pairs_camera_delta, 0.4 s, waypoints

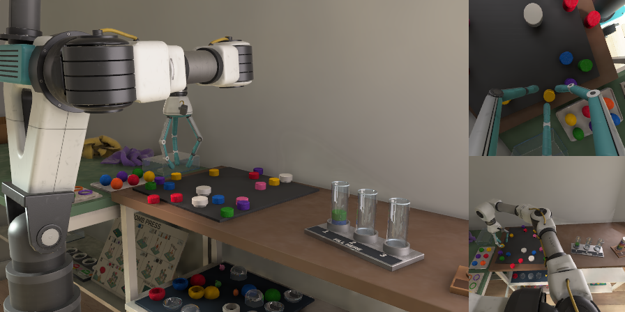R -165 23 1454, 1 98 20, -98 -4 20, 41, tips 0 -27 199, 23 14 200, -23 13 199. Base. Camera 388, 0 -98 -21

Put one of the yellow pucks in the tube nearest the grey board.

position x=-15 y=+11 z=+19 rotation rx=+0.6 ry=+0.0 rz=+0.0 grip=-1 thumb thumb_x=+0 thumb_y=+0 thumb_z=+1 index index_x=+0 index_y=-1 index_z=+0 middle middle_x=+0 middle_y=+0 middle_z=+0 | base forward=+0 left=+0 turn_left=+0.0
